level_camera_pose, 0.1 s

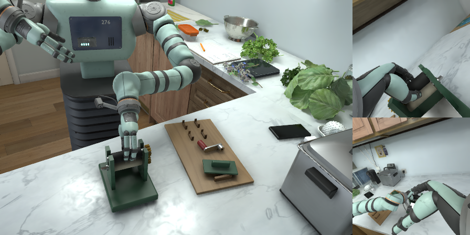R -259 285 673, 69 57 43, 49 7 -87, 81, tips 13 -10 103, 18 89 104, 3 90 105. L -83 507 527, 0 90 -43, -35 40 85, 21, tips 13 -21 104, 17 -56 105, 3 -55 105. Base. Camera 621, 6 58 82, 100 -10 0
R435571418569557543549507413081t500500500i500500500m500500500 L479627382500590457465540585021t500500500i500500500m500500500 B500500500

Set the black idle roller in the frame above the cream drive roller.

R435571418569558543549507413081 L479627382500590457465540585008t500498499i500501500
